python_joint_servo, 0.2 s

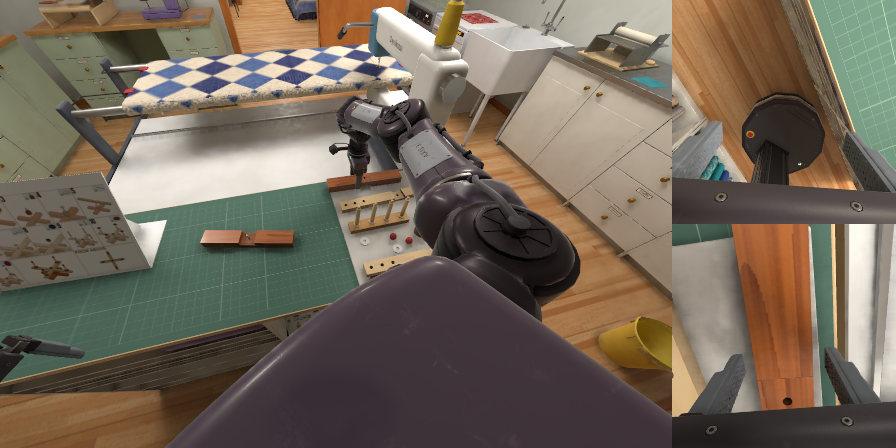R joints 82 44 -122 28 -65 29 25, 536 -569 39, -1 0 -100, 84 -54 -1, 72. L joints 144 58 -134 127 -78 23 0, 386 263 264, 0 0 -100, 50 -87 0, 110. Torso joints 776. Base. Head -44 54. Camera 109 -52 657, 42 -41 -81, -69 -72 0
right.servo_j([1.428, 0.770, -2.130, 0.493, -1.128, 0.508, 0.434])
right.gripper.move(0.072)
left.servo_j([2.514, 1.016, -2.335, 2.209, -1.369, 0.406, 0.006])
left.gripper.move(0.110)
torso.move(0.776)
base.move(0.000, 0.000, 0.000)
head.move(-0.764, 0.943)

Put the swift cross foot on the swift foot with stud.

right.servo_j([1.394, 0.770, -2.110, 0.488, -1.091, 0.502, 0.445])
left.servo_j([2.516, 1.017, -2.335, 2.211, -1.370, 0.406, 0.007])
